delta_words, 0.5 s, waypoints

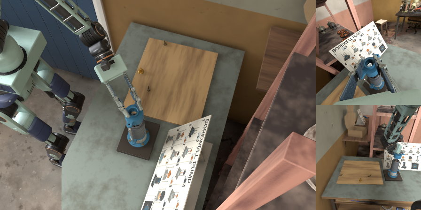R -109 969 473, 45 54 -72, -85 1 -52, 37. Base. Camera 2054, -2 89 45, 100 2 0

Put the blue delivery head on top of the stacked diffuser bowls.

R left 1 down 29 ccw 1 close 10 B500500500
